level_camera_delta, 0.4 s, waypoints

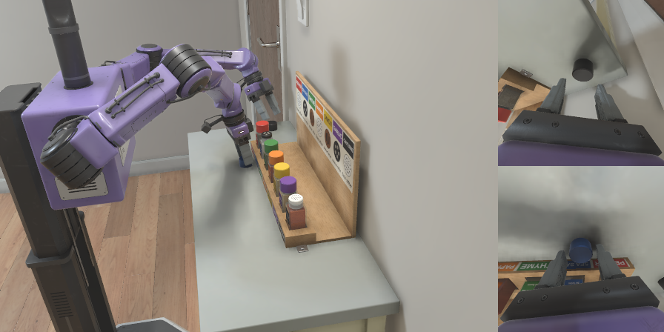R -56 628 1236, 18 98 6, -31 0 95, 54. L 37 600 1504, 39 86 -34, 66 0 75, 54. Base. Camera 660, -3 47 88, 100 7 0

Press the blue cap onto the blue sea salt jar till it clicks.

R500509500500500500500 L500500500 B500500500
